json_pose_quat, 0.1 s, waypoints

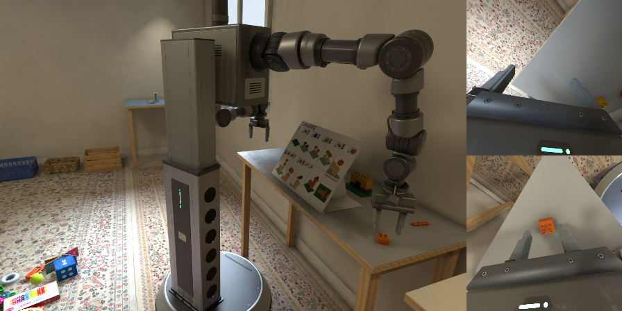R 100 -666 53, 0 0 -100, -40 92 0, 52. L 589 194 89, 0 0 -100, 0 -100 0, 110. Base. Camera -809 -823 551, 71 62 -32, 66 -75 1
{"right": {"position": [0.100, -0.666, 0.053], "rotation": [0.000, 0.204, -0.979, 0.001], "gripper": 0.052}, "left": {"position": [0.589, 0.194, 0.089], "rotation": [0.000, -1.000, 0.000, 0.000], "gripper": 0.110}, "base": [0.000, 0.000, 0.000]}

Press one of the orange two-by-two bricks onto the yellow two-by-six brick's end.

{"right": {"position": [0.101, -0.663, 0.037], "rotation": [0.000, 0.208, -0.978, 0.000]}}
